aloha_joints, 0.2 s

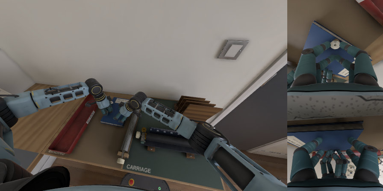R joints 52 -5 -71 72 58 -60 -109, 438 216 45, 6 59 -81, -99 10 0, 60, tips 19 -38 131, 19 38 131, -19 38 131, -19 -38 131. L joints 76 67 -94 104 82 -71 -112, 457 300 38, 4 -7 -100, 87 50 0, 19, tips 18 18 131, 19 -18 131, -19 -6 127, -19 6 127. Torso joints 687. Base. Camera 129 14 586, 67 11 -74, 16 -99 0
[1.327, 1.161, -1.640, 1.813, 1.428, -1.234, -1.950, 0.17, 0.018, 0.018, 0.131, 0.019, -0.018, 0.131, -0.019, -0.006, 0.127, -0.019, 0.006, 0.127, 0.906, -0.079, -1.243, 1.249, 1.018, -1.056, -1.904, 0.54, 0.019, -0.038, 0.131, 0.019, 0.038, 0.131, -0.019, 0.038, 0.131, -0.019, -0.038, 0.131, 0.687, 0.000, 0.000, 0.000]

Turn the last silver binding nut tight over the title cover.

[1.330, 1.158, -1.643, 1.807, 1.458, -1.247, -2.320, 0.03, 0.018, 0.004, 0.126, 0.019, 0.004, 0.122, -0.019, 0.002, 0.123, -0.019, -0.002, 0.123, 0.894, -0.082, -1.250, 1.228, 1.013, -1.036, -1.918, 0.64, 0.020, -0.041, 0.131, 0.019, 0.047, 0.131, -0.019, 0.038, 0.131, -0.019, -0.038, 0.131, 0.686, 0.000, 0.000, 0.000]
